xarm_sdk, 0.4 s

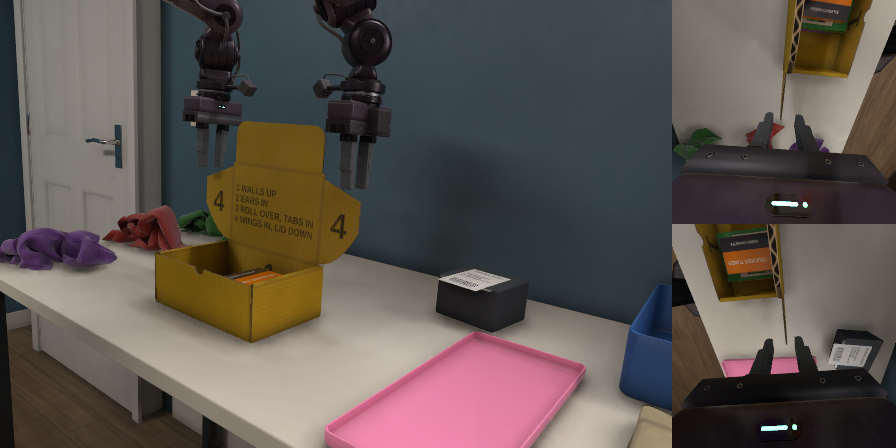R 622 -95 241, -3 0 -100, 100 0 -3, 30. L 621 261 242, -4 0 -100, -100 -1 4, 30. Base. Camera -38 -574 330, 78 60 -19, 62 -78 6
right.set_servo_cartesian([621.9, -94.6, 241.4, -178.1, 0.1, 90.1])
right.set_gripper_position(231)
left.set_servo_cartesian([620.6, 261.0, 241.6, 177.6, 0.2, -89.5])
left.set_gripper_position(234)
base.move(0.0, 0.0, 0.0)

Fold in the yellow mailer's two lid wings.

right.set_servo_cartesian([623.7, -95.4, 207.1, -177.3, 0.3, 89.9])
right.set_gripper_position(193)
left.set_servo_cartesian([622.6, 260.6, 207.2, 177.5, 0.1, -89.6])
left.set_gripper_position(196)
base.move(-0.1, 0.0, 0.0)
